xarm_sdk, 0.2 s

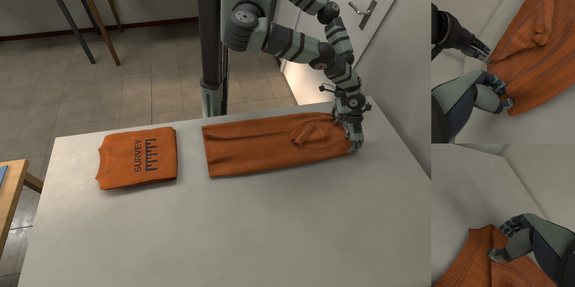R 609 -174 813, 2 0 -100, 52 -86 0, 48, tips 12 9 105, 18 69 106, 3 70 105, -11 70 102. L 531 -33 794, 0 -1 -100, -52 85 -1, 18, tips 13 -26 104, 18 -56 105, 3 -56 105, -11 -57 102. Base. Camera 268 -911 1701, -21 50 -84, 93 37 -2
right.set_servo_cartesian([609.2, -174.1, 812.9, 179.8, -0.9, 31.2])
right.set_gripper_position(506)
right.move_thumb(12.3, 9.2, 104.6)
right.move_index(17.6, 69.4, 105.5)
right.move_middle(2.9, 70.3, 105.1)
right.move_ring(-10.7, 70.3, 102.3)
left.set_servo_cartesian([531.2, -33.0, 793.7, -179.5, -0.3, -148.5])
left.set_gripper_position(188)
left.move_thumb(12.8, -25.7, 103.6)
left.move_index(17.9, -55.9, 105.2)
left.move_middle(3.2, -56.5, 105.0)
left.move_ring(-10.8, -57.2, 102.2)
base.move(0.0, 0.0, 0.0)

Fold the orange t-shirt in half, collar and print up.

right.set_servo_cartesian([609.7, -173.6, 812.5, 179.8, -0.9, 31.2])
right.set_gripper_position(508)
right.move_thumb(12.5, 9.2, 104.6)
right.move_index(18.1, 69.9, 105.5)
right.move_middle(3.0, 70.7, 105.2)
right.move_ring(-10.6, 70.7, 102.3)
left.set_servo_cartesian([530.6, -31.5, 788.9, -180.0, -0.4, -148.6])
left.set_gripper_position(297)
left.move_thumb(12.3, -18.8, 105.1)
left.move_index(18.2, -58.6, 106.0)
left.move_middle(3.1, -57.8, 105.4)
left.move_ring(-10.8, -55.5, 102.2)
